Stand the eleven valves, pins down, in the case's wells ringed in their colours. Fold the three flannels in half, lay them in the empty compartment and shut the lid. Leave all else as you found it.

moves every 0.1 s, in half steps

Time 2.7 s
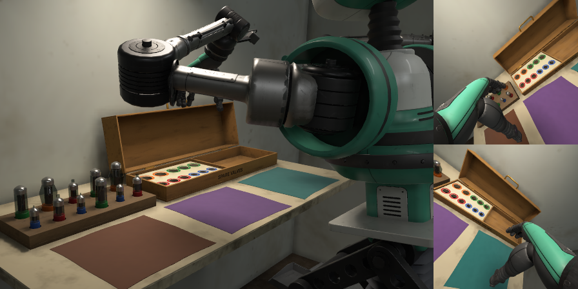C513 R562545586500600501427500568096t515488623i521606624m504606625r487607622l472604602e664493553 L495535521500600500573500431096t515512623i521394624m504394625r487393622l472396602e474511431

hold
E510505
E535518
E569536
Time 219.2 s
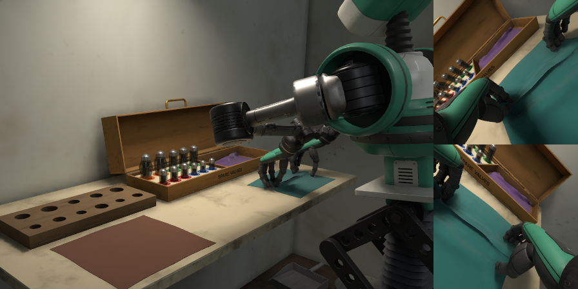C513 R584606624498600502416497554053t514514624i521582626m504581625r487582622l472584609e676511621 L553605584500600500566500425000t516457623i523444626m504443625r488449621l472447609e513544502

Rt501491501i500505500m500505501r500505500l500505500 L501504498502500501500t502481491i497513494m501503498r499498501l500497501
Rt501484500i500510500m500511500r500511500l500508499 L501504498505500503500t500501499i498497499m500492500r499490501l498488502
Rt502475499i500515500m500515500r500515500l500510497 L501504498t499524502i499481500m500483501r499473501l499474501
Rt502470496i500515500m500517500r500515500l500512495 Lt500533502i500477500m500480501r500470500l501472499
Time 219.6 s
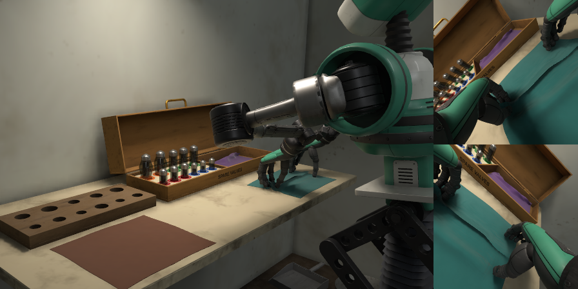C513 R584606624498600502416497554081t515498625i521595626m504595626r487595622l472593607e676511621 L553606584498600503566503425018t515466623i521436625m504431625r487430623l470428611e513545501

Rt502470492i500511500m500515500r500513500l500512494 Lt500534501i500475500m500484501r501479499l503485499
Ri500508498r500509500l500508496 Lt500530499i500483499m500488500l502491499
Rt499499499m500510499l500504498 Lt500524499i500494500m500494500
Rt498509504m500509499l500501500 Lt500519498
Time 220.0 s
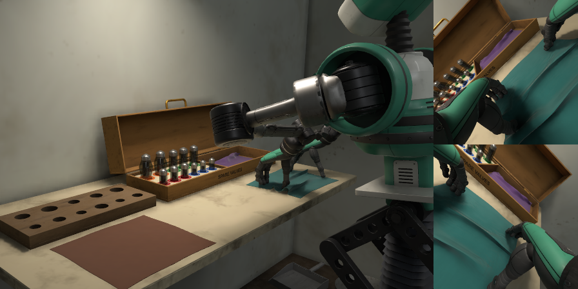C513 R585606623498600502416497554096t516478619i521603625m504605625r487607622l472604602e676511621 L553605584498600503566503425063t516493623i521415625m504417625r488416622l473415610e513545501

Rt499511505l500501500 Li500502500
Rm500505499 Lt499509499
Rt500503501 Lt499504501i500501500m500501500r500502500l500501500
Rt500502501 Lt500485502i500506500m500504499r500505500l500505500
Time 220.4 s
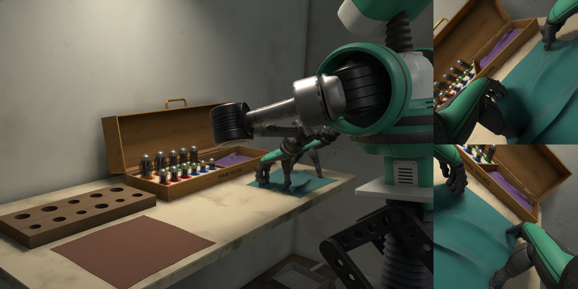C513 R585606623498600502416497554096t515486622i521603625m504610624r487607622l472603603e676511621 L553605584499600502566503425067t515499624i521417625m504417625r488417622l473415610e513545501

Rt500503501m500499500 Lt501473500i500512499m500507499
Rm500497501 Lt501467498i500514499m500508499r500504500l500504500
Rm500496501 Lt500498500i500501500m500500501r500498500l500497500
Lt500507500i500489501m500493501r500495500l500495500
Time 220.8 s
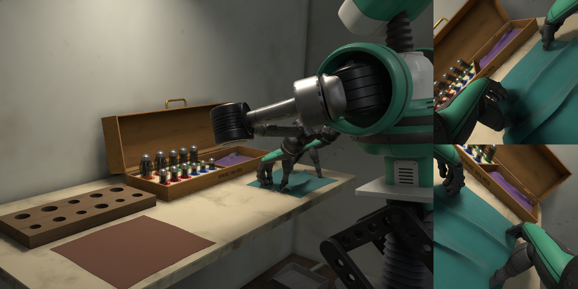C513 R585606623498600502416497554096t515487623i521604625m504608625r487607622l472603603e676511621 L553605583499600502566503425042t516481624i521427625m504422625r488420622l473417610e513545501

Lt500512500
Rt499502501 Lt499511500m500496500
Lt499511500
Rt499503501m500499500 Lt499511500
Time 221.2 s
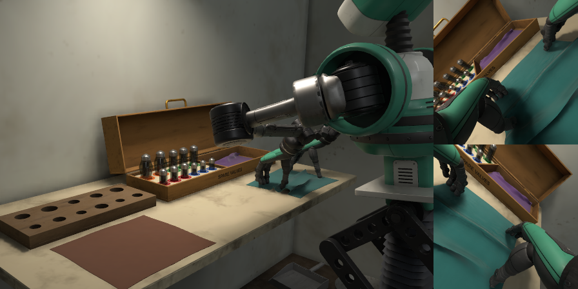C513 R585606624498600502416497554096t515488623i521604625m504607625r487607622l472603603e676511621 L553605584498600502566503425055t515487624i521417625m504417625r488416622l473415610e513545501

Lt499511500
hold
Lt499510500
Lt499510500
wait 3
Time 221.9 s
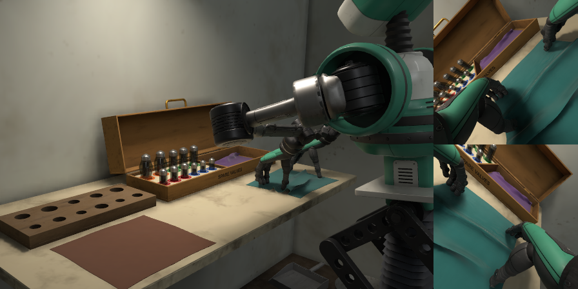C513 R585606623498600502416498554096t515488623i521604625m504607625r487607622l472603603e676511621 L553605584499600502567503425059t515490624i521417625m504417625r488416622l473415610e513545501

Rm500498501
hold
hold
R500500500496500495500 L500504497493500495500
R499496502493500490500m500498500 L498500499487500491500
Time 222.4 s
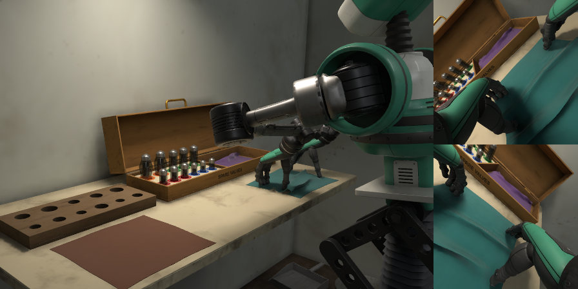C513 R585606624499600501416499554096t515489623i521604625m504607625r487607622l472603603e676511621 L553605584500600501567501425061t515493624i521417625m504416625r488416622l473415610e513545501

R499498502494500491500t500501500 L499498502491500491500t500505500
Rt501499499 Lt501495500
R500502500t501498499 L496502502498500499500t501493500
R498502503 L492502504t500493500m500501500
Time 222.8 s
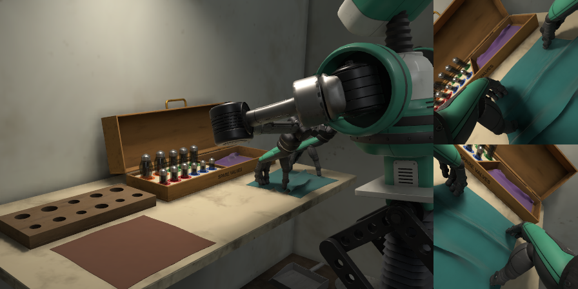C513 R584606624502600499416503554096t515489623i521604625m504606625r487607622l472603603e673508622 L553605584504600496566495425060t515492624i521418625m504417625r488416622l473415610e513544502

R494502505 L487502508
R491502506 L482502512
R490502507 L480502515i500497500
R489502509m499502500 L478502517m500498501
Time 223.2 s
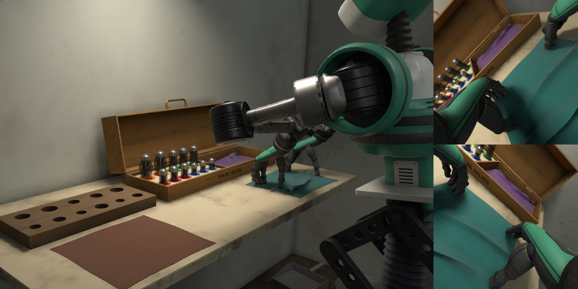C513 R583605625503600499416503554096t516488623i521604625m504601626r487607622l472603603e671507622 L550605586504600496566495425056t515490624i521420625m504418625r488416622l473415610e512544502

R487504511m499505500 L478502517i500496500
R487504511m499506500 L480502515i500495500m500497501
R490504510m499509499 L481502513e500492503
R491504509m499510499 L484502513i500496500m500496501e499490504
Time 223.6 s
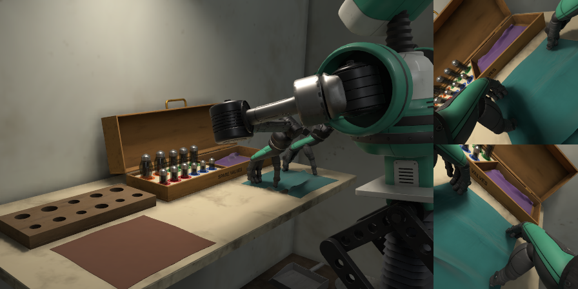C513 R581605627502600499416503554096t516488623i521604625m504603626r487607622l472603603e669507623 L547605589504600496566495425057t515490624i521416625m504419625r488416622l473415610e512543502

R493504507m499510499 L487502511m500495501
Rm500507499 L493502507
L494502505m499494501
R498502503 L495502504m499493501
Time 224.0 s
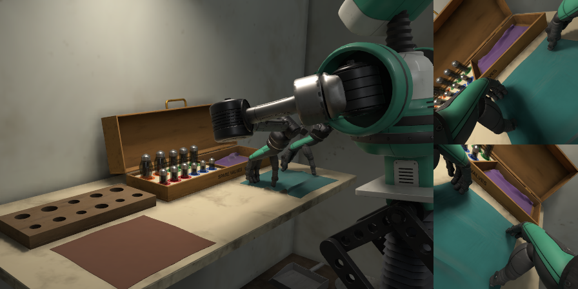C513 R580605627502600499416503554096t516488623i521604625m503607625r487607622l472603603e668506623 L546605590504600496566495425058t515490624i521416625m504419625r488416622l473415610e512542502

hold
Li500499500m500493501
Rm501503500 Lm500493501
Rm501502500 Lm500493501
Li501500500
Rm500501500 Lm500493501
Li500501501
Rm500501500
Rm501500500 Li500501500
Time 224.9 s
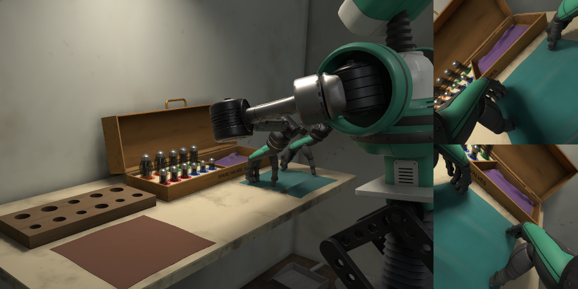C513 R580605627503600499416503554096t515488623i521604625m504608625r487607622l472603603e668506623 L545605590503600496566495425059t515490624i521416626m504416625r488416622l473415610e512542502

Rt500510502i500497501m500496500r500497500l500497502 Lt500497500i500502500m500501501r500503500l500502500
R498496499t500515502i500491501m500489500r500491500l500493504 L500496500t500496500i500503499m500504500r500504500l500503500
R501492498t500517501i500489500m500487500r500489500l500490505 L501492498i500504500m500505500
R503488495t499512500i500490499m500488500r500489499l500490504 L505488496t500497500i500501500m500502500r500504500l500504500
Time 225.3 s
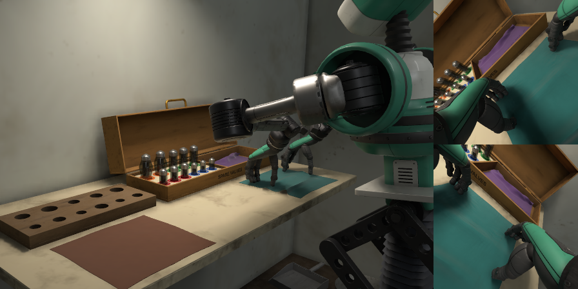C513 R580605627503600498416503554080t516502625i521595626m504599625r487598622l472596606e668506623 L545604590504600496566495425053t515487624i521419625m504418626r488420622l473417610e512542502

R505488496t499511500i500491499m500488500r500489500l500490503 L507488493t501489499i500505500m500503499r500504500l500504500
R505492496i500488500m500488500r500489500l500492501 L511492491502500501500t500497500i500502500m500501500
R505496496502498501500t500506500i500494500m500488500r500488500l500494500 L511496491503500502500t500503500i500501500r500498500l500498500
R502498497i500494500m500495500r500495500l500496500 L513498489
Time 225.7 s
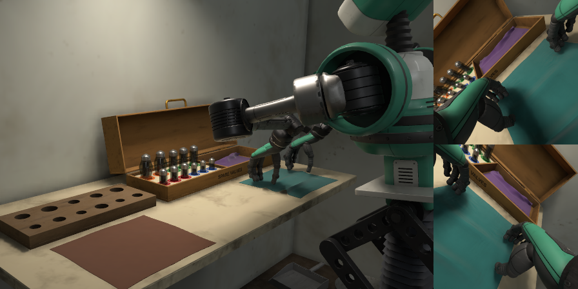C513 R581603626503600499415503553055t515513625i521583625m504584625r487584622l472584609e670506622 L547603588503600497566496425047t515482624i521422626m504420625r488423622l473421610e512542502

R502498497500498503500t500499500i500499500m500499500r500496500 L513500489502498501500i500499500
R503498495500498503500t501505500i500496500m500499500 L514500490502498501500t500501500
R505500496500496503500t500501500i500498500m500497500l500499500 L514500490503500502500
R505500496t500505499i500497500m500498500 L511500491
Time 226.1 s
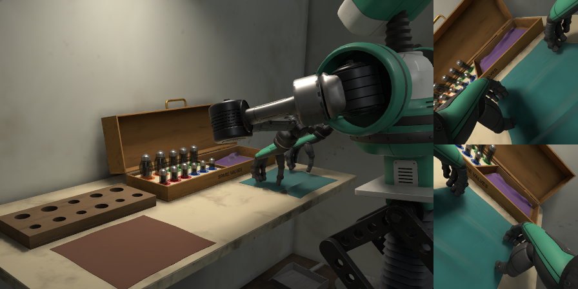C513 R582603626501600499414501552049t515516625i521579625m504581625r487580622l472582609e672507622 L550603586502600499567498426050t515486624i521421626m504420626r488420622l473418610e512543502

R505500496502498501500t500498500i500500501m500499500 L513500489500500503500
R503500495503498502500t500498500i500501500 L514500490500498503500
R503500495502498504500i500501500 L514502490503498502500
R505500496 L511502491
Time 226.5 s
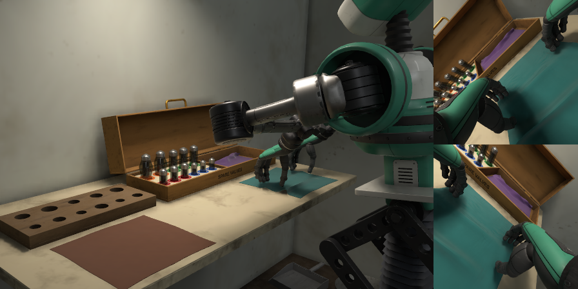C513 R582603625499600501414499550050t515515624i521579625m504580625r487580622l472582609e674508621 L553603584500600500568500426051t515486624i521421626m504420626r488420622l473418610e513544502

R505502496500498503500 L510502493502500501500
R503502495 L507504493
R503504495 L506506495
R502506497 L504506498
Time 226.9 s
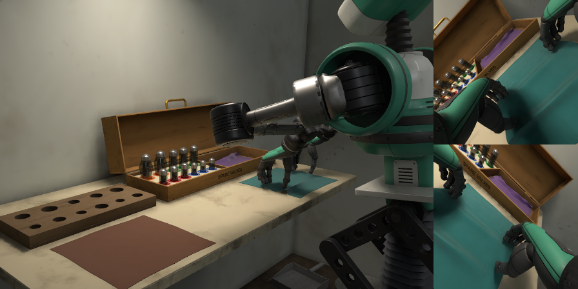C513 R583604624498600501413498550050t515515624i521579625m504580625r487580622l472582609e676509621 L554604583499600501568501426050t515486624i521421626m504420626r488420622l473418610e513545502

R502508497 L503506500
R501508498 L501508498
R501508498 L501508498e499496502
R501508498 L501506498
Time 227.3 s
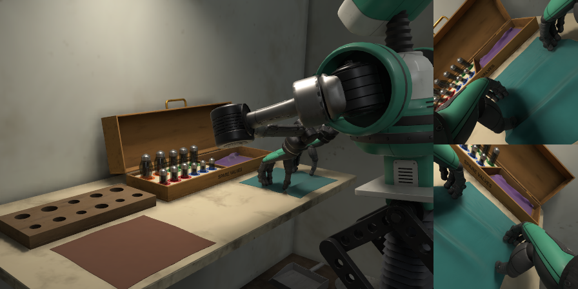C513 R584606624498600501413498550050t515515624i521579625m504580625r487580622l472582609e676510621 L555605582499600501568501426050t515486624i521421626m504420626r488420622l473418610e513545502

R501506498 L501506498
R500504500
Lm500501500
R502504501
hold
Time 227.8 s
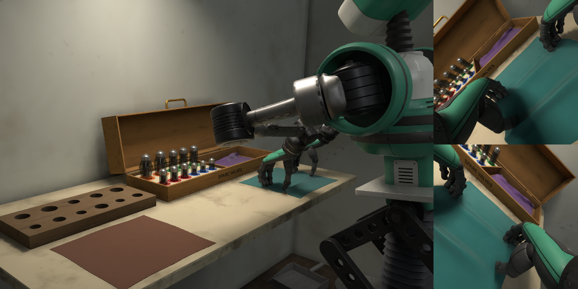C513 R584606624498600501413498550050t515514624i521579625m504580625r487580622l472582609e675510622 L555605582499600501568501426050t515485624i521421626m504420626r488420622l473418610e513545502

Rt500503500i500497500m500497500r500496500l500497500 Lt500497501i500504500m500504500r500503500l500501500
R502504501502500501500t500505500i500495500m500495500r500495500l500495500 L501504498502500501500t500495500i500505500m500505500r500505500l500503500
Ri500495500m500495500r500495500l500495500 Li500505500m500505500r500505500
Ri500495500m500495500r500495500l500495500 Lt501495500i500506500m500505500r500505500l500503500
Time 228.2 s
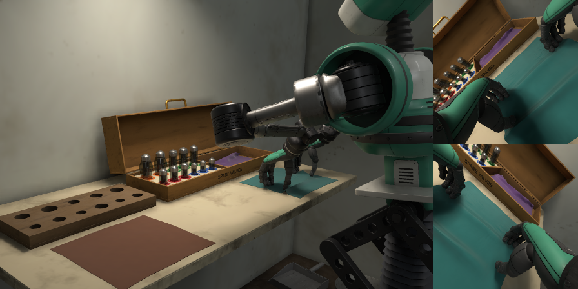C513 R584606623498600501413497550045t515515624i521575625m504576625r487576622l472577609e676510621 L555605582499600502568502426044t514483624i521426626m504424626r488424622l473421610e513545502

R500504500500500503500t500505500i500495500m500495500r500495500l500495500 L497506500500500503500i500506500m500505500r500505500l500503500
Ri500495500m500495500r500495500l500495500 Lt501495500i500506500m500506500r500505500
Ri500495500m500495500r500495500l500495500 Li500506500m500506500r500505500l500503500
R500506503502500501500t501506500i500495500m500495500r500494500l500495500 L497506500502500501500t501494500i500506500m500506500r500505500l500503500
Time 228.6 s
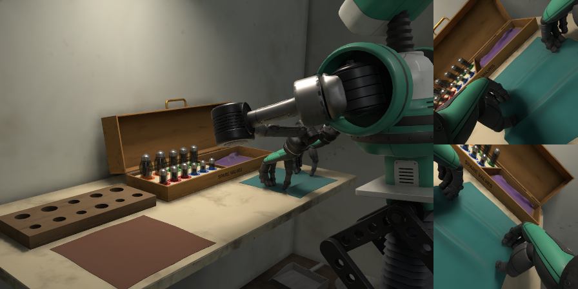C513 R584606623497600502413496549037t514516624i521568625m504569625r487568622l472570609e676511621 L555605582498600502568502426035t514483625i521434626m504432626r488431622l472425610e513545502

R500506503503500502500i500495500m500495500r500494500l500495500 L497506500503500502500i500506500m500506500r500506500l500503500
Rt501502500i500495500m500495500r500494500l500495500 Lt501498500i500506500m500506500r500505500l500504500
R500506503500500503500i500494500m500495500r500494500l500495500 Li500506500m500506500r500506500
R500506503500500503500i500494500m500495500r500494500l501495500 Li500506500m500506500r500506500l500504500
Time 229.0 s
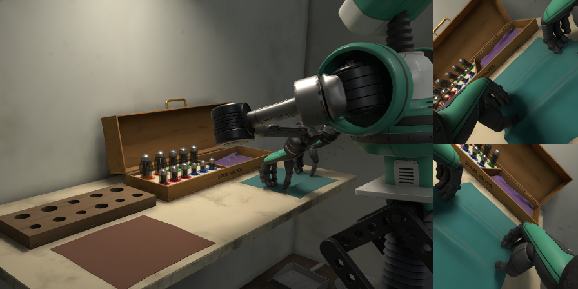C513 R584606623496600503413495549031t514516625i521562626m504562625r487561622l472564609e677511621 L555605582498600503567504426028t515483625i521441626m504439626r488439622l472429610e513545502

R500506503i500494500m500495500r500494500l501495500 Li500506500m500506500r500506500l500505500
R500506503500500503500i500494500m500495500r500494500l500495500 L497506500502500504500i500507500m500506500r500506500l500505500
R500506503502500504500i500494500m500495500r500494500l500495500 Li500507499m500506499r500506500l500506499
Ri500494500m500495500r500494500l500495500 Li500507498m500506499r500506500l500506499
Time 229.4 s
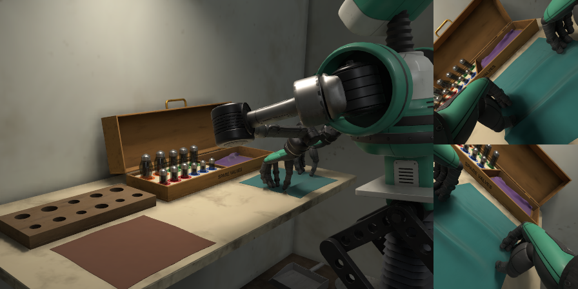C513 R584606623495600503413494549025t515515625i521554626m504556625r487553622l472557609e678512621 L555605582497600503567505426020t515483625i521450625m504447625r488446622l472436609e513545502

Ri500494499m500495500r500494500l500495500 L499508502502500501500m500505500r500506500l500506500
R500506503500500503500i500493499m500495500r500495499l500495500 Lm500505500r500506499l500505500
Rm500494500l500495500e500502500 L499508502502500501500t500492500i500499501m500499500l500506500
Rm500494500l500495500 L497508500503500502500t501487499i499501500m500500499r500502500l501510500
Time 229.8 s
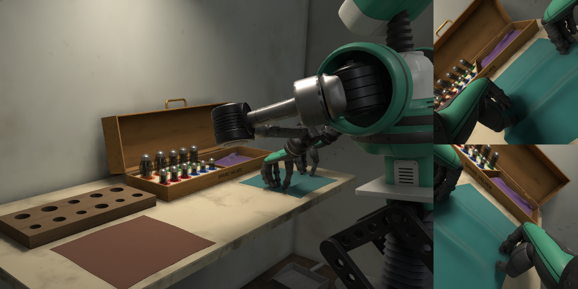C513 R584606623494600503413493549017t515516625i521547624m504550626r487548621l472551609e678512621 L555605582496600504567506426016t514482625i521452625m504451625r488453621l472443609e513545502

R500508503503500502500t501511499m500499499r500499500e496498502 L497508500t501482498i499504499m500502499l501509500
Rt501517498i500497499m500499498 Lt502481497i499506498m500504499
Rt501520497i499496498m500498498 Lt502483497i500505498m500504499
Rt501508500i500502501m500498501 Lt501488498m500503500
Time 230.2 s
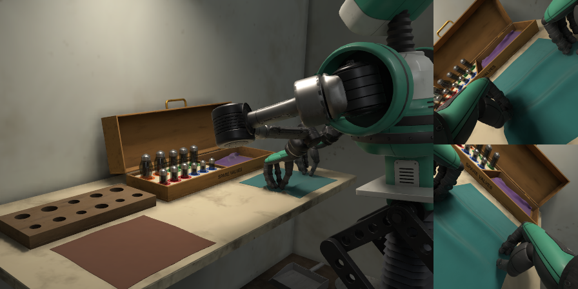C513 R584606623494600504413492549005t515524624i520542623m504547624r487547621l472548609e678511621 L555605582496600505567507426000t515469624i520458623m504455624r488453622l473451609e513545502

Rt501511499i500502501m500500501 Lt501492498m500502500
Rt501511499i500499500m500499500 Lt501491498
Rt501507500i500503501m500499500
Rt501512498i500501500
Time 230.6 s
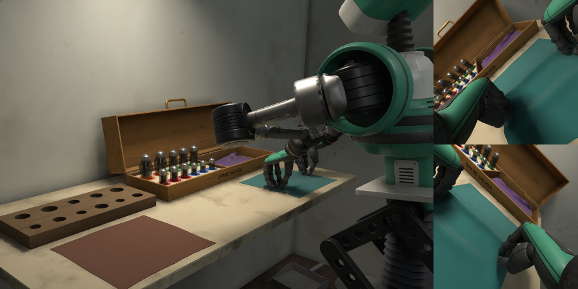C513 R584606623493600504413492549006t514525625i521545624m504546625r487547621l472548609e678511621 L555605582496600505567507426000t515468624i521458623m504456624r488453622l473451609e513545502

Rt501516497i500499499m500498499
hold
hold
Ri500498500
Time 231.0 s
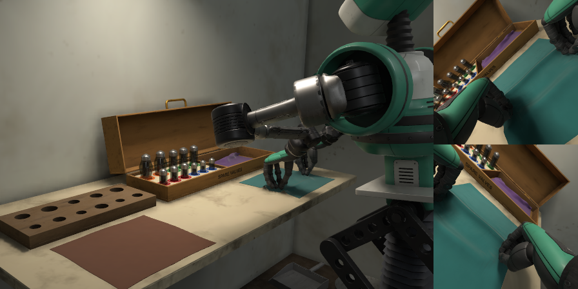C513 R584606623493600505413492549000t514533624i521544623m504544624r487547621l472548609e678511621 L555605582496600505567507426000t514467624i521457623m504456624r488453622l473451609e513545502

hold
Ri500499500m500501500r500501500l500501500 Lt501493498i499500500m500499500r500499500l499499500
Rt501498500i501510503m500512503r499510502l497509502 Lt501502500i501488504m499488503r499491501l496490503
R498504503498502499500t501483501i502529504m499532504r498527503l498526503 L496504502498500499500t501517501i503469505m499473503r499474502l497473503
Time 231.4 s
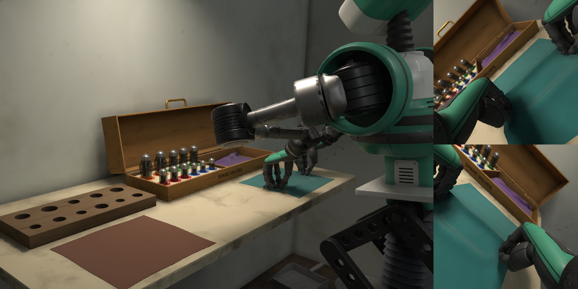C513 R584606623493600505413492549002t515533623i521549625m504551626r487553623l470554611e678512621 L555605582496600505567507426003t515468623i521451625m504450625r487447623l470445611e513545502

Rt500474501i501538502m500539501r499533501l501531501 Lt501526501i502463503m500463503r500465501l500465500
R499504502498500499500t500472501i499534499m501533499r500528499l502527498 L497504500498500499500t500527501i499469499m501471500r500475499l503475498
Rt500474500i498526497m501524498r502515498 Lt500525500i498479497m501479498r501485498l503486497
R503508502498500496500t500478499i498517497r502508498l501510498 L497508500497500500500t500521499i498483496m501478497r501487497l502493498
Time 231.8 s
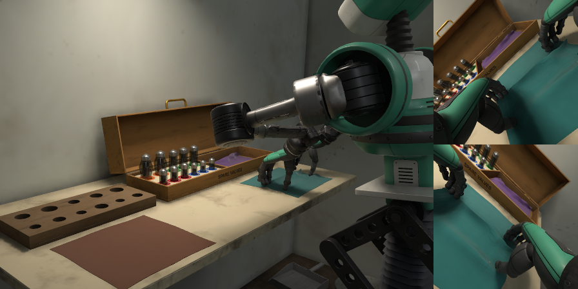C513 R583606624494600504413493549060t515514624i521588625m504590625r487585622l471586610e677511621 L554605583496600505567506426058t515488624i521414625m504416625r487416622l472413610e513545502

Rt500479498i500503499m500501500 L501508498497500498500t500518498i500493498m500485498r501493499l501496499
Rt500480498i501497501m500497501 Lt500517498i501500500m500498500r500497500
R507506497498500499500t500483498 L505508496498500499500t500515498i501504501m499505501r500501501
Lm499506501
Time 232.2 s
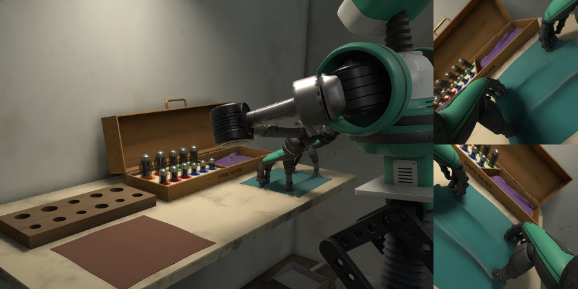C513 R583606624496600502413495549074t516499623i521588625m504588625r488588621l472588609e675509621 L554605583498600503568504426072t515498623i521412625m504410625r488411622l472410609e513545502

R504506498500500497500 L502506497498500499500i500502501m500503501r500501500
Rt499496499 Lt501507500
R503504500500500497500t499498500 Lt501504500
Rt499502501i500498500m500499500r500498500l500499500 L504504498498500499500t500500501i500502500r500502500l500502500
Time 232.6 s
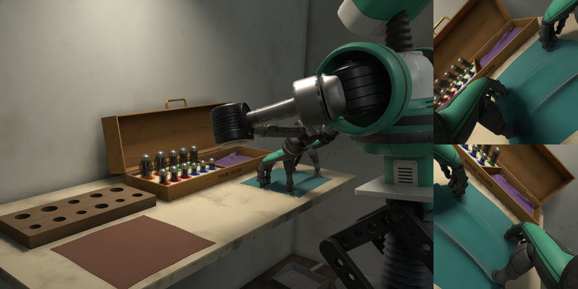C513 R583606624498600502413497549076t516497623i521587626m504588625r488588621l472588609e674509622 L554605582499600502568502427073t515500623i521413626m504412625r488412622l472410609e513545502

R503502500498500499500t500516502i500493500m500496500r500494500l500496500 Lt500488502i500506500m500503500r500506500l500506500
Rt500527500i499488499m500493499l500497500 Lt501480501i499509500m500505500
R502502501498500499500t501529499i499488499m500491499r500496500l500499499 L501504498498500499500t501478499i499509499m500506499
R500504503500500497500t501523498i500492499m500492499r500495500l499498498 Lt502481499i500506499m500505499r500503500l500502500
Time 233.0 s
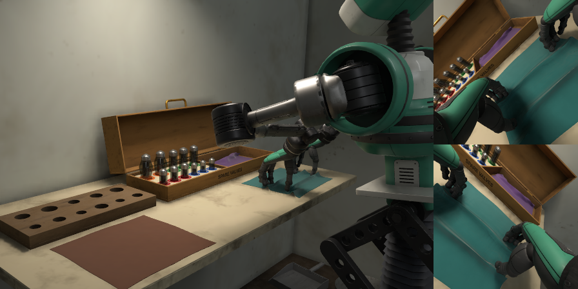C513 R584606623498600501413498549050t515514625i520576625m504582624r488582621l474581611e674508622 L556605582500600501568501426055t514489625i520421625m504417625r488418622l472416609e513545502

Rt500493500i501510501m500504501r500505500l500504499 L495506504t501489499i500505500m500506500r500507500l500506500
Rt499483500i501514501m500508501r500507500l499508498 L495504504500500500500i500505500m500506500r500509500l500509500
Rt499481500l500507499 L496504502t501496499i500503500m500505500r500508500l500508500
Rt499485499i500508499m499506500l500504499 Lt500497500i500502500m500504500r500506500l500506500
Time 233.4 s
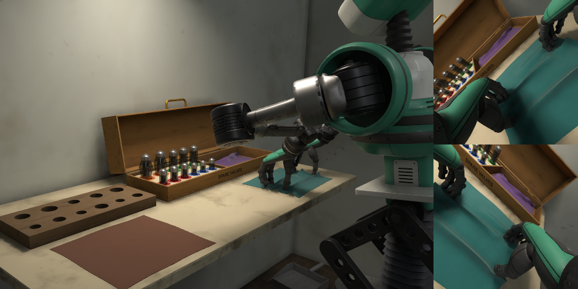C513 R584606624499600501413499549064t515505624i521584626m505584625r488588621l473588610e673507622 L555606582500600500568500426043t515482624i521427625m504424625r488427622l472426609e513545502

Rt500490499i500506499m499506500 Lt500499500r500505500l500504500
Ri500506500m499506501 Ll500503500
Rt500498500i500501500l500501500 Li500502500m500502500r500502500l500502500
Ri500498500m500506501 Ll500502500
Rt500501500 Lr500501500
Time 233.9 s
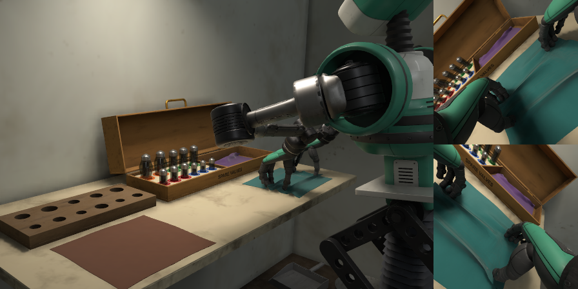C513 R584606623499600501413499549072t515500624i521589625m504586625r488588621l473589609e673507622 L555605582500600501568500426041t515483624i521427625m504427625r488432622l472430609e513545502

Rt500502500 Lr500501500
Rt500503500 Ll500501500
R499502502498500499500t500504501m500506502 Lr500501500
Rt500504501 Lm500501500
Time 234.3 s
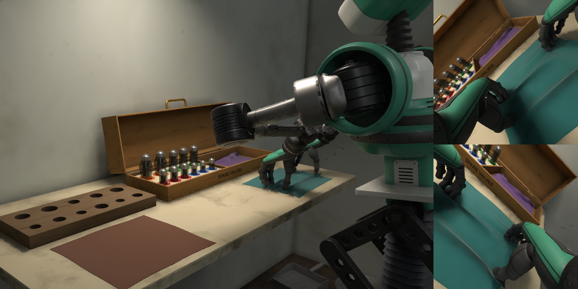C513 R584606623499600501413499549069t515503624i521588625m504586625r488588621l473589609e673507622 L555605582500600501568500426041t515483624i521428625m504427625r488433622l472431609e513545502

Rt500507500i500493500m500497501r500495500l500497500 Lt500494499i500504499m500502500
R502504501t500505500m500495500l500497500 Lt501484497i500509498m500505499
R503506500t500504500i500494501r500495500 Lt502474494i500514497m500507499
Rt500505500i500495500m500495500r500495500l499502499 Lt502474493i500513497m500508498r500502500l500502500
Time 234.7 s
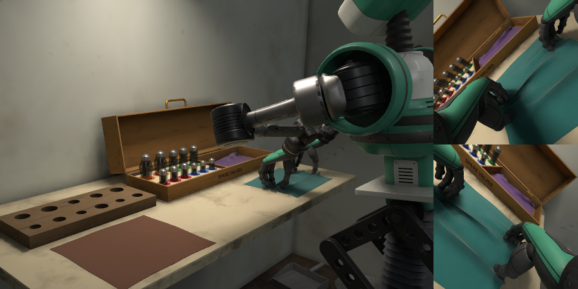C513 R584606624499600501413499549059t515508624i521581625m504585625r488583621l474583611e673507622 L555606582500600501568500426020t516468622i521436623m504432624r488433622l472431609e513545502

Ri500495500r500495500l499503498 Lt502482495i500511498m500508499r500504500l500504500
Ri500495500m500499500r500495500l499503498 Li500509498m500507499r500506500l500506500
Rt500505500i500495500r500495500l499508498 Lt501491498i499510498m500506500r500506500l501506500
Rt500505500i500495500r500495500 Lt501490496i499511497m500506499r500506500l501506500
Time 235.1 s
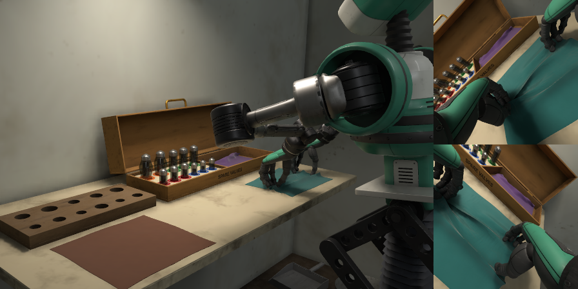C513 R584606623499600501413499549054t515511624i521575625m504585625r488577621l473584611e673507622 L555606582500600501568501427002t517457619i521441624m504440623r488439622l472437609e513545502

Ri500495500m500499500r500495500 Lt501489496i499512497m500506499
Rt500505500i500495500m500499500r500495500 Lt501488495i500513496m500506498r500504500l500504500
Ri500495500m500499500r500495500 Li500514496m500506499r500503500l500503500
R503504500500500500500t500505500i500495500m500499500r500495500 Lt502486494m500507498r500503500l500503500
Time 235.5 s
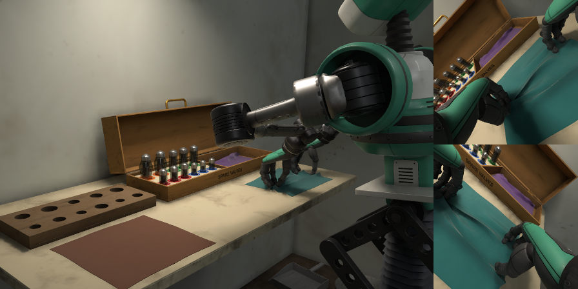C513 R584606623499600501413499549050t515512625i521569625m504586625r488570621l472590609e673507622 L555605583500600501568501427000t516457620i521443624m504442624r488444622l473442609e513545502

Ri500495500m500499500r500495500 Li499514495m500507498r500503500l500503500
Rt500505500i500495500r500495500 L501506498499502502500t501484493i499514494m500507497r500503500l500503500
Rt500505500i500494500r500495500 Li499515494
R502504501502500501500t500506500i500493500r500495500 Lm501507498r500502500
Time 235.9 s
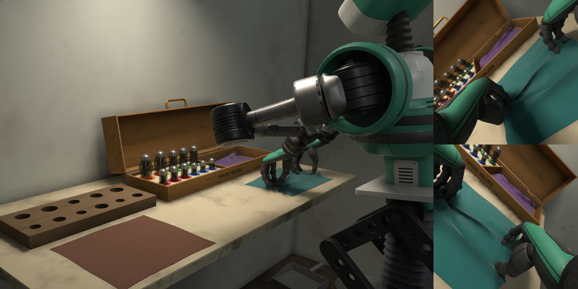C513 R584606623499600501413499549046t515514625i521566626m504586625r488564621l472590609e673507622 L555605583499600501567502426000t517457621i522444625m504444624r488448622l472446609e513545502

Ri500492499r500495500 Lt501484493l500501500
R503506500t500506500i500497499m500501500r500495500 Lt501483493l500501500
R502506501499502502500r500495500 Li497515494m500507497r500501500
R502506501r500495500 Lm500508497l500501500
